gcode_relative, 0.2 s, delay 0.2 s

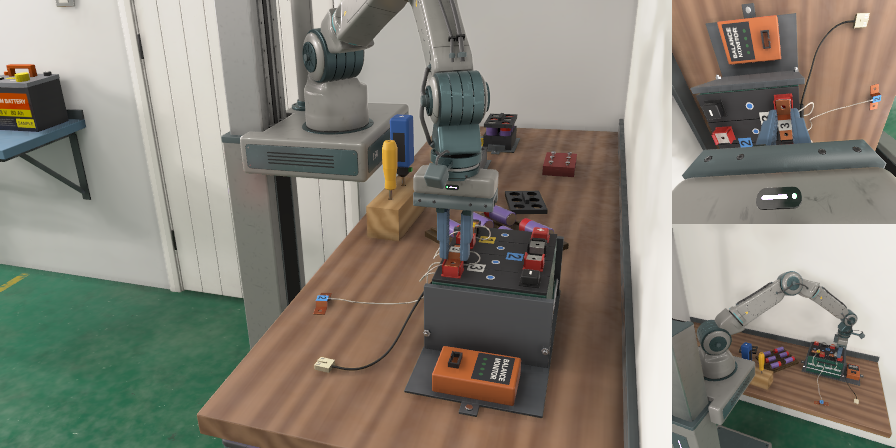R 439 -510 153, 0 0 -100, -100 0 0, 19. Base. Camera 616 -1373 583, -35 85 -40, 93 36 -6

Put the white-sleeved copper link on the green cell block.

G91 G1 X0.0 Y0.0 Z0.0 A0.0 B0.0 C0.0 S0.0
